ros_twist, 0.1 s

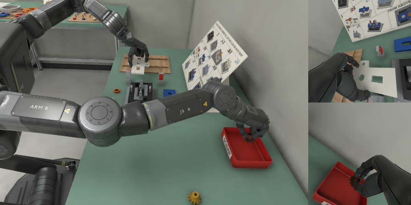R 809 -333 86, 25 -6 -97, 94 -22 25, 10, tips 15 33 124, 24 57 126, 6 57 125, -10 42 56, -22 42 51. L 538 178 105, -1 0 -100, -94 -33 1, 45, tips 15 -6 125, 15 -88 126, 6 -45 63, -10 -43 56, -22 -42 51. Base. Camera 378 -688 557, 22 76 -62, 97 -24 4

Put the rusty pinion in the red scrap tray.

right_twist: {linear: {x: 0.000, y: 0.000, z: 0.000}, angular: {x: 0.00, y: 0.00, z: 0.00}}
right_gripper: {position: 0.000}
right_thumb: {thumb_x: 0.000, thumb_y: 0.000, thumb_z: 0.000}
right_index: {index_x: 0.000, index_y: 0.000, index_z: 0.000}
right_middle: {middle_x: 0.000, middle_y: 0.000, middle_z: 0.000}
right_ring: {ring_x: 0.000, ring_y: 0.000, ring_z: 0.000}
right_little: {little_x: 0.000, little_y: 0.000, little_z: 0.000}
left_twist: {linear: {x: 0.000, y: 0.000, z: 0.000}, angular: {x: 0.00, y: 0.00, z: 0.00}}
left_gripper: {position: 0.030}
left_thumb: {thumb_x: 0.000, thumb_y: 0.000, thumb_z: 0.000}
left_index: {index_x: 0.000, index_y: 0.000, index_z: 0.000}
left_middle: {middle_x: 0.000, middle_y: 0.000, middle_z: 0.000}
left_ring: {ring_x: 0.000, ring_y: 0.000, ring_z: 0.000}
left_little: {little_x: 0.000, little_y: 0.000, little_z: 0.000}
cmd_vel: {linear: {x: 0.000, y: 0.000}, angular: {z: 0.00}}
